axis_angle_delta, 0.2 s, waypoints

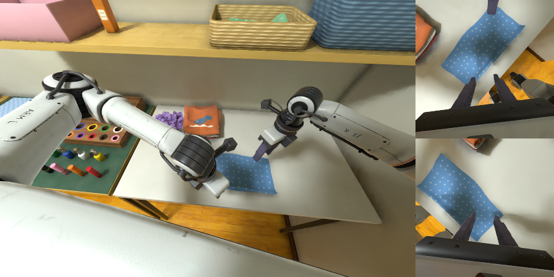R 475 -121 892, 2 9 -100, 71 -71 -5, 53. L 316 45 891, 20 -11 -97, -54 -84 -1, 53. Base. Head 14 52. Camera 143 18 1362, 60 15 -79, 24 -97 0

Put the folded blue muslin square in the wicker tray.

right position: 0.6 1.4 -0.1; rotation: -0.18 0.17 -0.97 7.2; gripper: 6.2
left position: 0.2 -1.2 -0.1; rotation: 0.05 0.09 0.99 7.0; gripper: 6.2
base: 0.0 0.0 0.0
